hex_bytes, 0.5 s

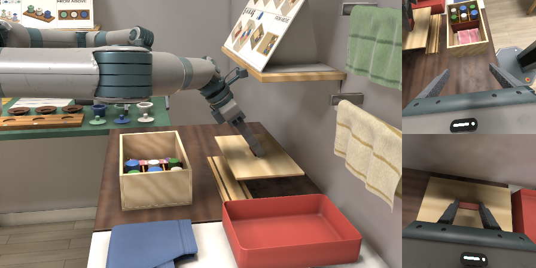R 154 430 1041, 57 82 9, 15 0 -99, 59. L -179 389 1291, 12 79 -60, -98 0 -19, 124. Base. Camera 532, 0 35 94, 100 0 0

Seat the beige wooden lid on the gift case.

7257AA54D81E8097D19CD800800800800800800086800800800
